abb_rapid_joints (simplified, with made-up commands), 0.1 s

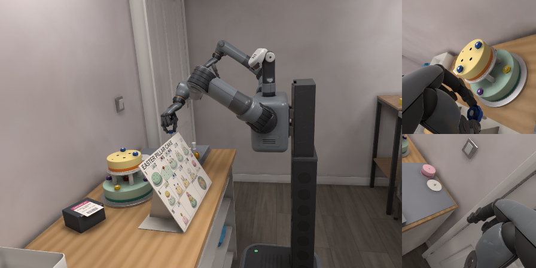R joints 120 111 -86 83 119 -92 -22, 462 -528 435, -1 0 -100, 90 43 -1, 71, tips 17 -13 122, 29 104 124, 6 43 75, -13 40 66. L joints 126 53 -104 115 97 -102 124, 525 120 264, -11 18 -98, -62 -78 -7, 9, tips 15 -29 123, 25 -64 124, 6 -45 64, -13 -42 56. Torso joints 618. Base. Camera -22 1496 671, 26 -92 -29, -96 -25 -8
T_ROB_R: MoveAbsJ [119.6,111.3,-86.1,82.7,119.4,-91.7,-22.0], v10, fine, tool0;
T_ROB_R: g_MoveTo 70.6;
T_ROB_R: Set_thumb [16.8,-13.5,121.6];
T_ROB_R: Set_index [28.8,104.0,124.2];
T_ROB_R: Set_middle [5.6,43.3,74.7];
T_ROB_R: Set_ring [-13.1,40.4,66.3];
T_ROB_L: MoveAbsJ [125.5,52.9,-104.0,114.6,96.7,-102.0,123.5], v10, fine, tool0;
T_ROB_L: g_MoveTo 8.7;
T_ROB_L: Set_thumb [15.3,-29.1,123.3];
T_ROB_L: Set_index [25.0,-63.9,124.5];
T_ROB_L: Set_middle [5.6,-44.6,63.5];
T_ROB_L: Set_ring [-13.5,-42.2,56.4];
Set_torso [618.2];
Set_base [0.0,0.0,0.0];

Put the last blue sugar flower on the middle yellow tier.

T_ROB_R: MoveAbsJ [119.6,111.2,-86.1,82.5,119.3,-91.8,-21.9], v10, fine, tool0;
T_ROB_R: g_MoveTo 70.1;
T_ROB_R: Set_thumb [16.5,-12.7,122.0];
T_ROB_R: Set_index [29.4,104.8,124.2];
T_ROB_R: Set_middle [5.6,43.3,74.8];
T_ROB_R: Set_ring [-13.2,40.4,65.9];
T_ROB_L: MoveAbsJ [124.2,56.7,-108.0,110.2,91.6,-99.2,116.1], v400, fine, tool0;
T_ROB_L: g_MoveTo 0.0;
T_ROB_L: Set_thumb [18.8,-44.3,119.3];
T_ROB_L: Set_index [24.0,-48.9,119.5];
T_ROB_L: Set_middle [5.6,-44.2,63.8];
T_ROB_L: Set_ring [-13.3,-41.7,56.7];
Set_torso [617.3];
